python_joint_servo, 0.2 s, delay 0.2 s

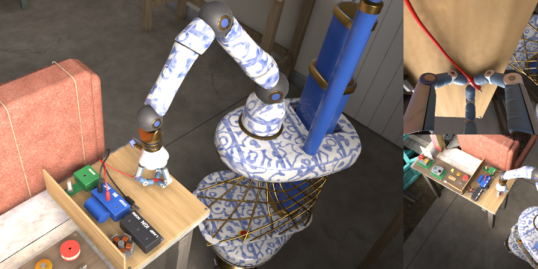R joints 8 36 27 109 -11 41 -159, 467 136 727, -8 14 -99, -100 -5 8, 14, tips 0 -15 132, 13 8 132, -13 6 132. Torso joints 389. Camera 704 959 1787, -29 -66 -70, -95 30 11
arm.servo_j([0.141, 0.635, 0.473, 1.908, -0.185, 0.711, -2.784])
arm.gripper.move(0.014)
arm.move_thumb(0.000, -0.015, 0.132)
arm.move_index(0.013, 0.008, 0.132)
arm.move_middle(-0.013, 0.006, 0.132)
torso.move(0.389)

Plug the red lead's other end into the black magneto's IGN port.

arm.servo_j([0.142, 0.602, 0.479, 1.924, -0.181, 0.709, -2.779])
arm.gripper.move(0.000)
arm.move_thumb(0.000, -0.011, 0.130)
arm.move_index(0.006, 0.003, 0.127)
arm.move_middle(-0.006, 0.004, 0.128)
